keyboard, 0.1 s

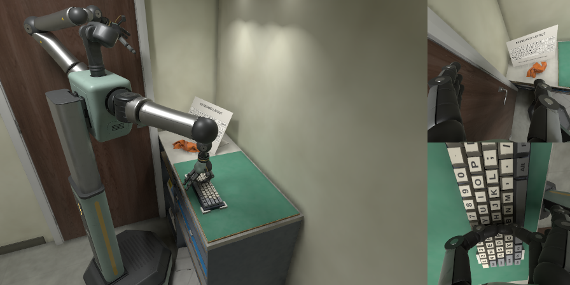R -45 828 1046, -4 100 -2, -93 -5 -36, 0, tips 0 -9 126, 23 91 138, 0 4 128, -23 91 138. L -470 197 1483, 45 64 62, 47 41 -78, 126, tips 0 76 145, 23 -74 147, 0 -74 147, -23 -74 147. Base. Camera 871, 1 48 88, 100 -2 0

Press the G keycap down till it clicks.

R> a1 r14 thumb 0 -3 2 index 0 1 0 middle 0 4 2 ring 0 1 0 L> d1
